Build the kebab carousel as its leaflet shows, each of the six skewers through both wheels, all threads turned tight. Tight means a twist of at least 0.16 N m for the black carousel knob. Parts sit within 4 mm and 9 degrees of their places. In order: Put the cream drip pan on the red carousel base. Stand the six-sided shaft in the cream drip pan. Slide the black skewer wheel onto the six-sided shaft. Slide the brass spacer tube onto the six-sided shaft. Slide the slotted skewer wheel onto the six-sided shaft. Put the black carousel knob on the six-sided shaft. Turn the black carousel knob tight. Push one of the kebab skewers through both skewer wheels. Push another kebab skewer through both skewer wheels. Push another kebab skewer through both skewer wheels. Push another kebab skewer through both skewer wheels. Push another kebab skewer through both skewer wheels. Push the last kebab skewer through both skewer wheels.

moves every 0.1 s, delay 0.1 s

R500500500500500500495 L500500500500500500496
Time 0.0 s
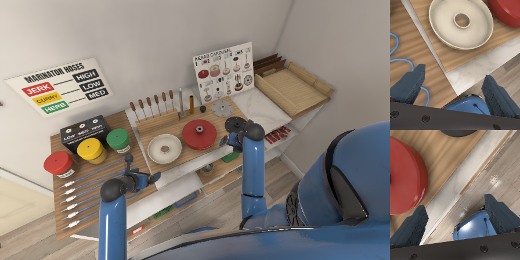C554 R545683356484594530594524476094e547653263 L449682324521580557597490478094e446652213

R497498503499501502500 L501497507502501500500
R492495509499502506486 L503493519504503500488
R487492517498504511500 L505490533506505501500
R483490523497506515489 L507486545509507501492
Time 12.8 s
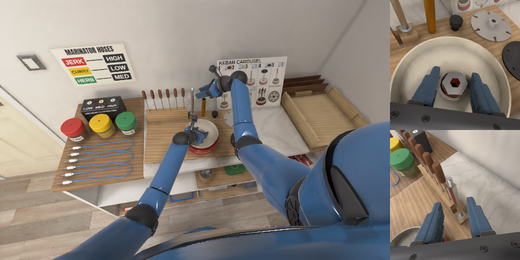C554 R507653420429562533543500591039e548629321 L511686382540565565585500448050e460641269

L500504499
hold
hold
L500500500500500500512
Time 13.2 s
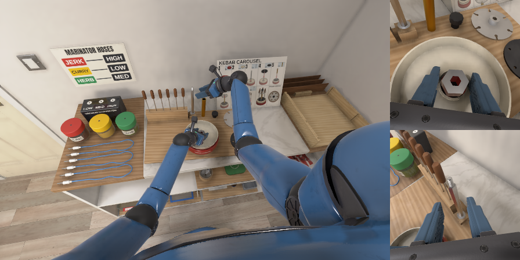C554 R507653420429562533543500591039e548629321 L511688381540565565585500448050e460641269

hold
hold
hold
hold
hold
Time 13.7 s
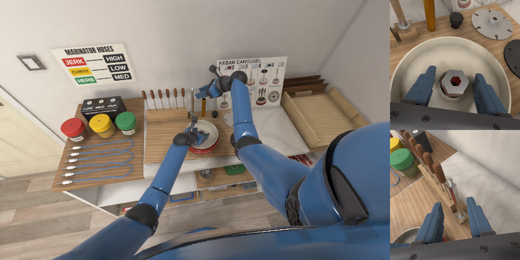C554 R507653420429562533543500591039e548629321 L511688382540565565585500448062e460641269

R500500500501501499500 L497490494
R501500500 L493479488500500499504
L487470481501501499500
R500499499 L482464475502503499512
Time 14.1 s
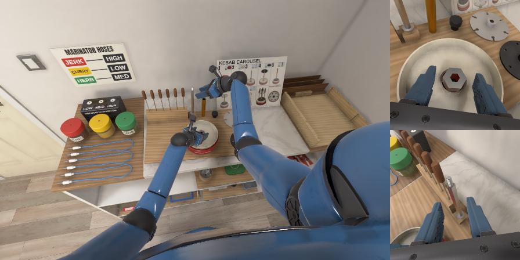C554 R507653420430563534543499590039e547629320 L509682378540565565585499448062e459643266

L477465470503505498500
L474470468504506497507
L473472467504506497500
L474473469504506497504
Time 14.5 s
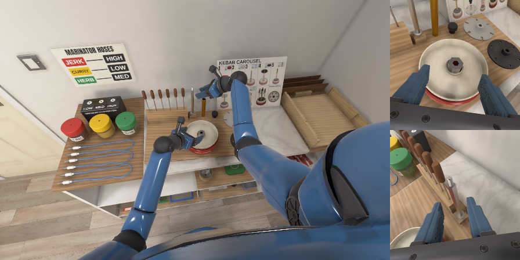C554 R507653420430562534543499590039e548629321 L499667365547560565581499442081e452649253

L480479475503505498500
L486486483502504499500
L493492491
hold
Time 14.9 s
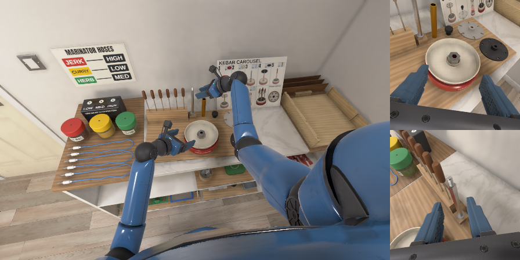C554 R507653420430562534543499590039e548629321 L490659356553556564577500437085e448651244

hold
hold
R494505502500500500496
R487511505500500501491
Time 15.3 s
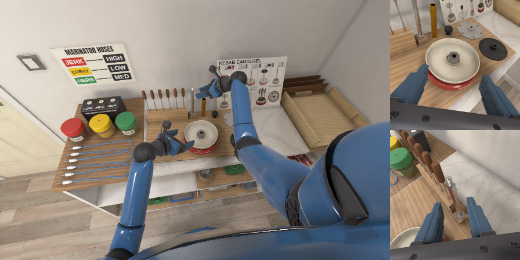C554 R507653420430562534543499590039e548629320 L490659355553556564577500436085e447652243

R484514507
R484515508500500500487
R485513507
R488510505 L500500500
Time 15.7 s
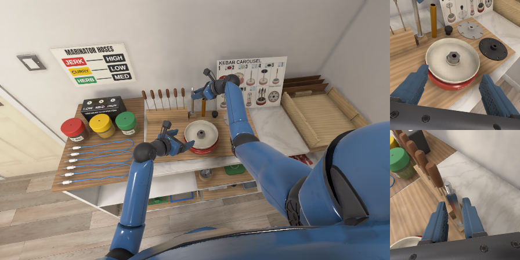C554 R501659423429562534543500590026e545627323 L490659355553556564577500436085e447652243

R495505502500500500500
R499501500
hold
R500499500500500500480
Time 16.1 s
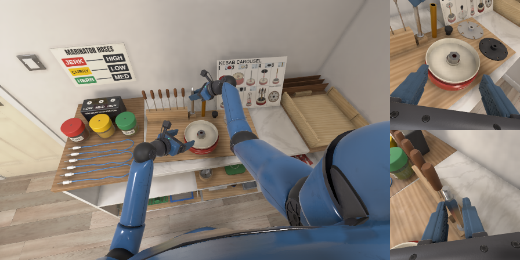C554 R498662424429562534543500590026e544625324 L490659355553556564577500436085e447652243

hold
hold
R500500499
hold
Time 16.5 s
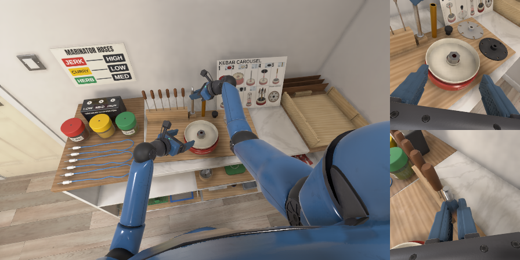C554 R498662424429562534543500590014e544625325 L490659355553556564577500436085e447652243

hold
hold
R500500500
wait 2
R500489500
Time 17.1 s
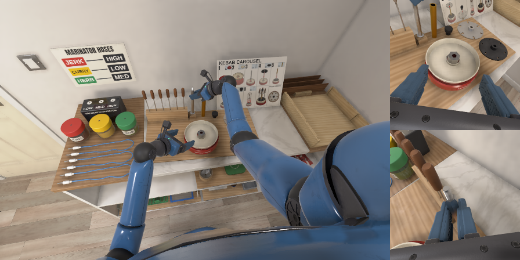C554 R498662424429562534543500590014e544625325 L490659355553556564577500436085e447652243

R500476500
R500463500
R501458496
R504460484
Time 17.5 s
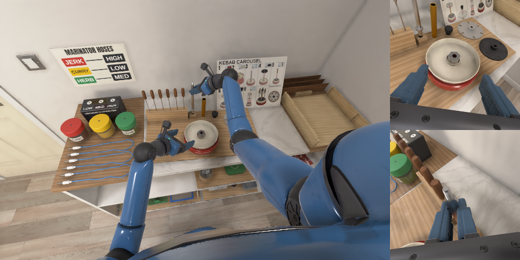C554 R498651424429562533543500590014e544625325 L490659355553556564577500436085e447651242

R508469470
R511482458
R513492452
R514496449
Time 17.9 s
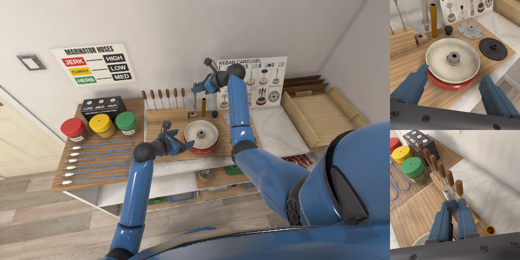C554 R501640410430563534543500590014e545631318 L490659355553556564577500436085e447651243

R514497448
R513498449
R512499452
R509505465
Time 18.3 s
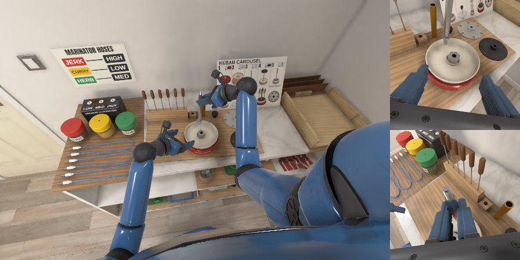C554 R507639388430562534543500590014e547643302 L490659355553556564577500436085e447652243

R505510480
R502509491
hold
hold
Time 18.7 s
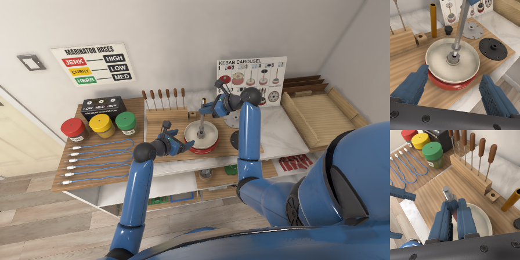C554 R509642380429562534543500590014e548647292 L490659355553556564577500436085e447652243

hold
hold
hold
R501498499
R501498499
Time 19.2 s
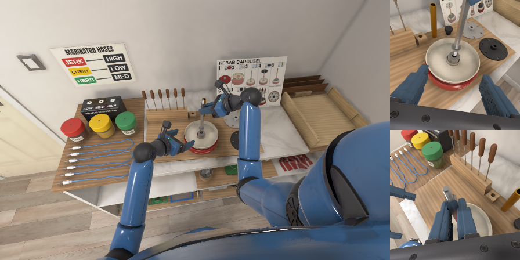C554 R509642380429562534543500590014e548647292 L490659355553556564577500436085e447652243

hold
hold
hold
R499500498
R499501498
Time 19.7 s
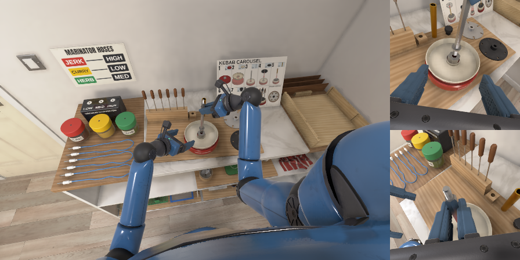C554 R509642380429562534543500590014e548647292 L490659355553556564577500436085e447652243

R499503499
R500504499
R500505499
R500505500
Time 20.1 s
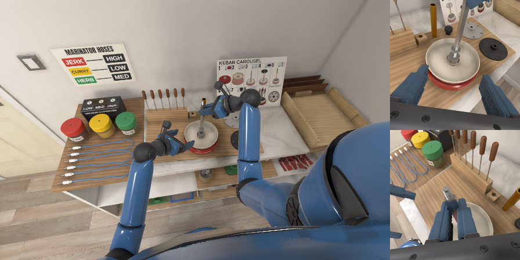C554 R509643380429562533543500590014e548647291 L490659355553556564577500436085e447652243

R500505500
R500504499
R500504499
R500505499
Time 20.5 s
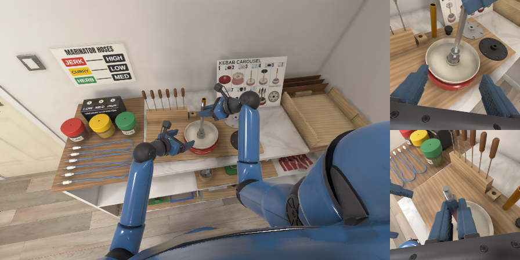C554 R509646380429562534543500590014e548648290 L490659355553556564577500436085e447652243

R500505499
R500504499
R500504499
R500504499
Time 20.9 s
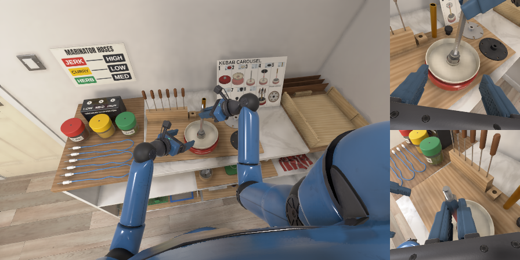C554 R509648380429562534543500590014e548648288 L490659355553556564577500436085e447652243

R500504499
R500503499
hold
hold
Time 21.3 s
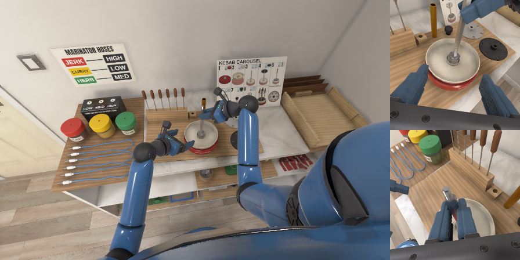C554 R509650380429562534543500590014e548649288 L490659355553556564577500436085e447652243

R500500499500500500516
hold
hold
hold
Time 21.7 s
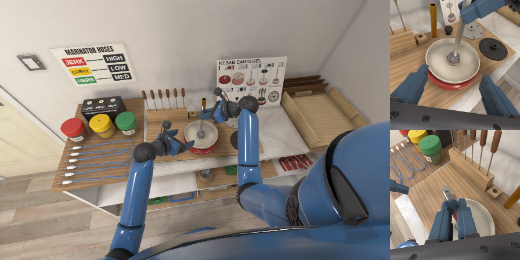C554 R509650380429562534543499590014e548649287 L490659355553556564577500436085e447652243

R500500500
hold
hold
hold
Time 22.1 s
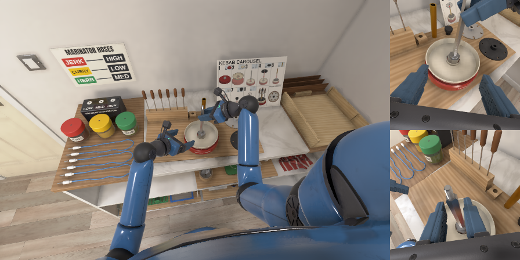C554 R509651380429562534543500590030e548649288 L490659355553556564577500436085e447652243

hold
hold
R500500501
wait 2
R511497495
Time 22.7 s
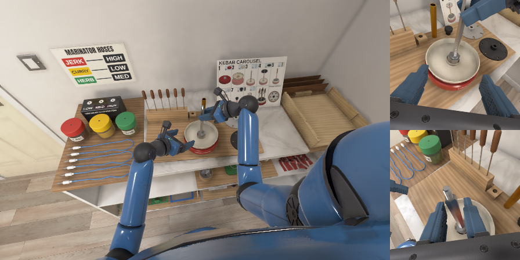C554 R509651380429562534543500590030e548648288 L490659355553556564577500436085e447652243

R523496491500501500503
R532502491500506500500
R537511493500512500507
R537519496500516500500
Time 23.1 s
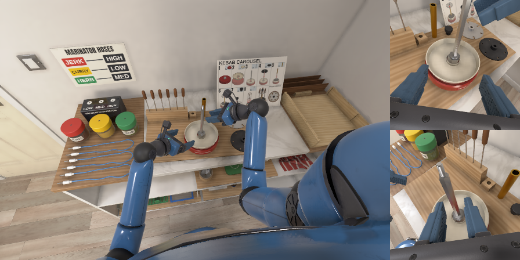C554 R520651377432562538549500587037e550649284 L490659355553556564577500436085e447652243

R533523500500518500504
R530525501500519500500
R530525501500519500503
R531524501501519500500
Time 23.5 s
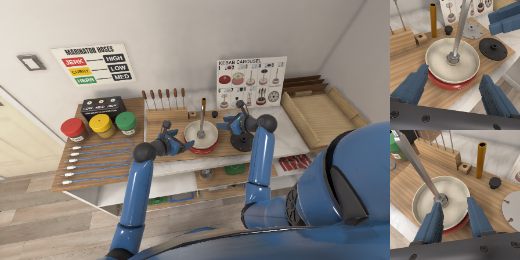C554 R533660376442562553568500573041e550652272 L490659355553556564577500436085e447652243

R532524501501519500504
R532524500500519500500
R532525500500519500503
R532525500500518500500
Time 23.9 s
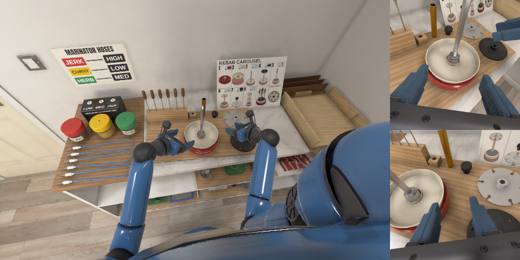C554 R548672377462561569588500548051e548653262 L490659355553556564577500436085e447652243

R532524500500519500504
R532524499500519500500
R531523499501518500500
R525518499501515500500
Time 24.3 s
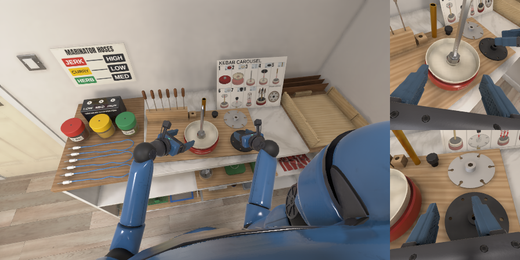C554 R563683376482561577598501522054e546653256 L490659355553556564577500436085e447652243

R517512499500510500500
R508507500500505500500
R502502500
hold
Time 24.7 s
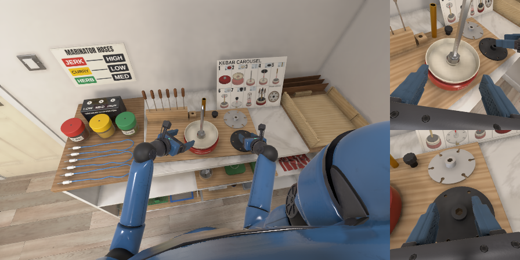C554 R569688376492560579600501509054e545653255 L490659355553556564577500436085e447652243

hold
R501506502499500499500
R501514505499501499494
R501518507
R501519507500500500490
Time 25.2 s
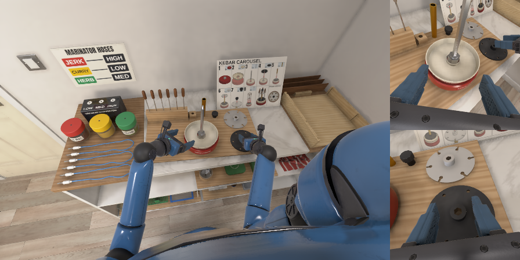C554 R569691377493561579600500509054e546653256 L490659355553556564577500436085e447652243

R500517506
R499514504
R500507502
hold
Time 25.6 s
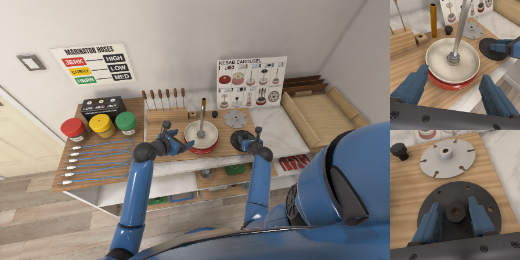C554 R569698379493561579600500509044e547653258 L490659355553556564577500436085e447652243

hold
R500500500500500500474
R500500500
hold
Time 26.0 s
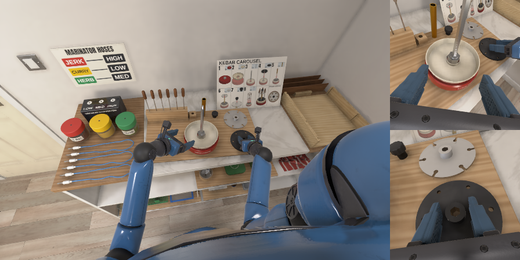C554 R569699380493561579600500509044e547653259 L490659355553556564577500436085e447652243

hold
hold
hold
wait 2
R500487500
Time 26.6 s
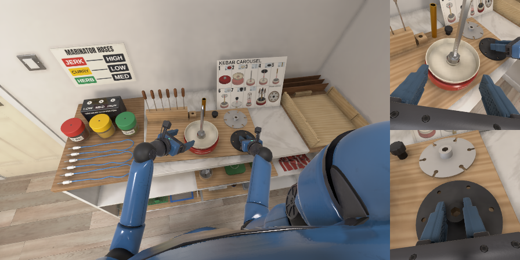C554 R569699380493561579600500509029e547653259 L490659355553556564577500436085e447652243

R498474500500499500500
R493460500500495500500
R487450499500490500500
R483447499501486500500
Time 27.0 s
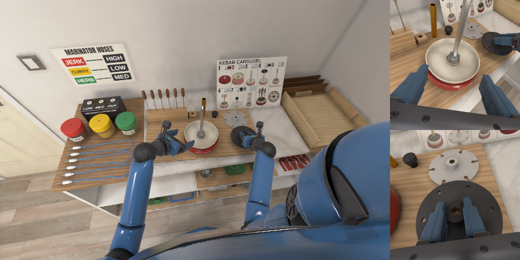C554 R567686379489562578599500514029e547653258 L490659355553556564577500436085e447652243

R479448499501484500500
R477448499500483500500
R476448499500483500500
R474450499500483500500
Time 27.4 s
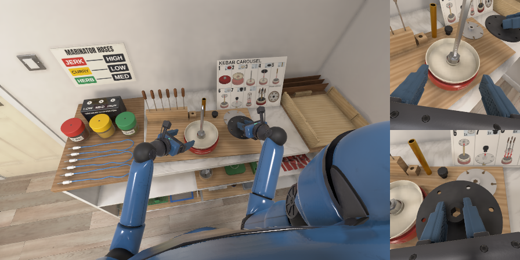C554 R558663379471562573593499537029e549653264 L490659355553556564577500436085e447652243

R472451499500482500500
R470452498501482500500
R468453498501483501500
R465454498500483501500
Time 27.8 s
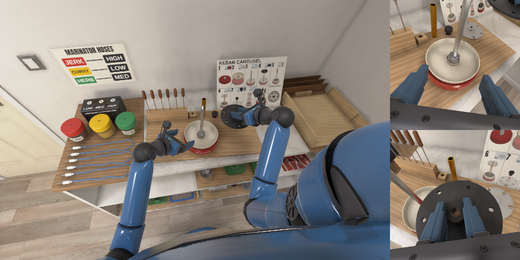C554 R546643378454561564581499559029e553651276 L490659355553556564577500436085e447652243

R463456498500482500500
R457465500500481500500
R451475502500481501500
R447487503500482501500
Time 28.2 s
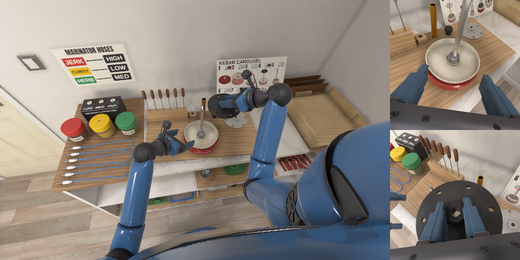C554 R531627378440562551565499576029e554647292 L490659355553556564577500436085e447652243

R448497503501484500500
R462506502501489500500
R479511501500493501500
R492508500
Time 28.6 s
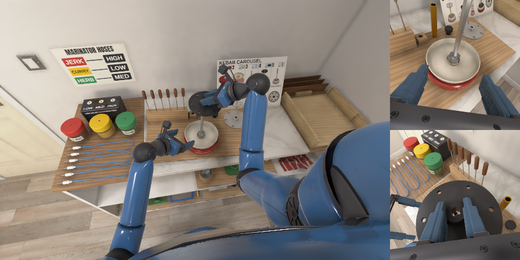C554 R510627380430562536545499589029e549644299 L490659355553556564577500436085e448651243

hold
hold
hold
hold
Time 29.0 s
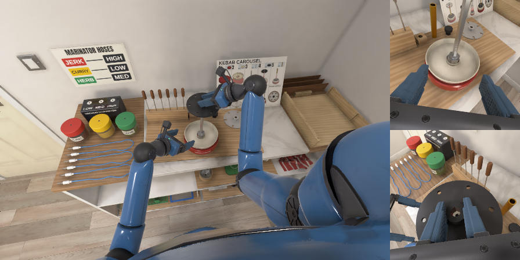C554 R508628380429561534543500590029e548644299 L490659355553556564577500436085e447652243

R499500500
R499501500
R499503499
R500504499
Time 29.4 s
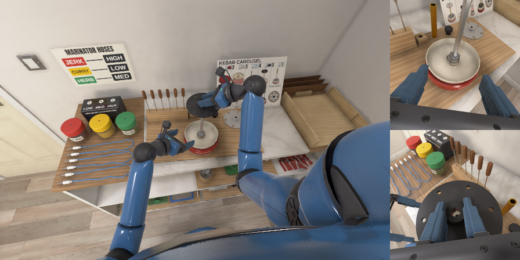C554 R508629380429561534543500590029e548644299 L490659355553556564577500436085e447652243

R501505500
R501505500
R500505499
R500505499
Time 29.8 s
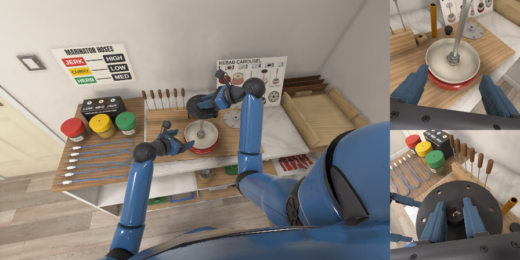C554 R508631380429561534543500590029e548645297 L490659355553556564577500436085e447652243

R500504499
R500504499
R500505500
R500505500
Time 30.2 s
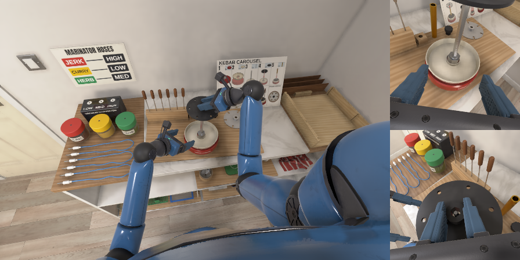C554 R508634380429561534543500590029e548645296 L490659355553556564577500436085e447652243

R500504499
R500504499
R500505499
R500503500
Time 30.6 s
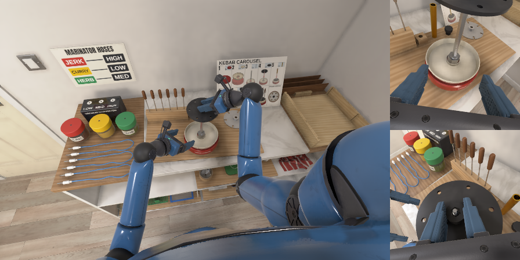C554 R508636380429561534543500590029e548646295 L490659355553556564577500436085e447652243

hold
hold
R500501499
R500511499500499500500
R500523499
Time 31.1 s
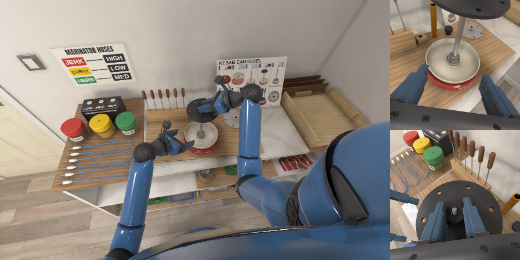C554 R508637380429561534543500590029e548646294 L490659355553556564577500436085e447652243

R501534499
R501541499
R500544499
R500544499499500500500
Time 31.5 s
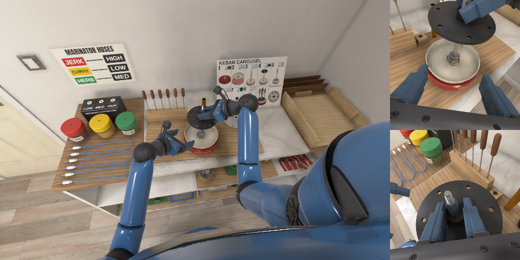C554 R508652380428561533542500591029e548649288 L490659355553556564577500436085e447652243

R501543499
R501542499
R500535500
R500526499
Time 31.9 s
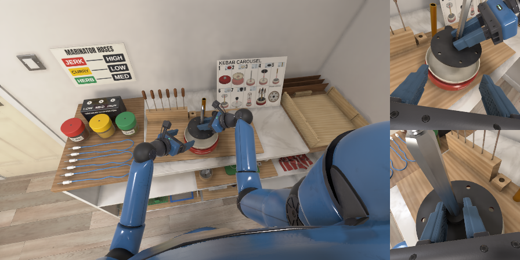C554 R508671380428561533542501591029e548650282 L490659355553556564577500436085e447652243

R501513499
hold
R500499500
hold
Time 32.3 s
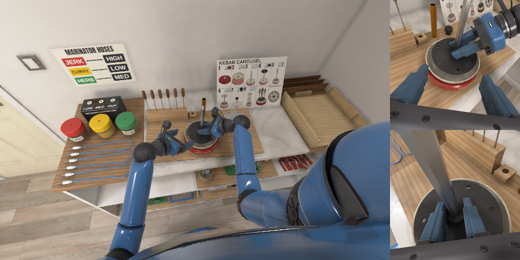C554 R508679380428562533542501591029e548650281 L490659355553556564577500436085e447652243

hold
R500499499500500500514
hold
hold
hold
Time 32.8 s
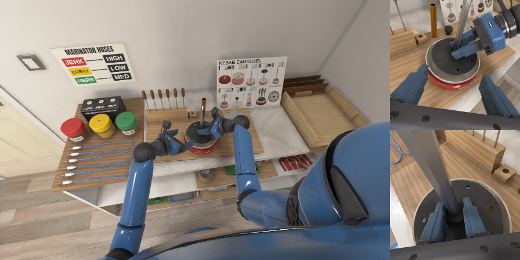C554 R508679380429562533542501591029e548650281 L490659355553556564577500436085e447652243

hold
hold
hold
hold
R509492496
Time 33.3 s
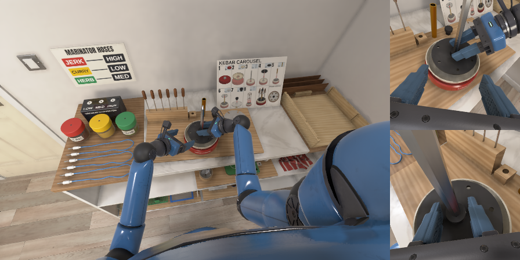C554 R508679380428562533542501591043e548650281 L490659355553556564577500436085e447652243

R518486494500501500503
R523488504500506500500
R523493518500511500504
R518495533500515500500
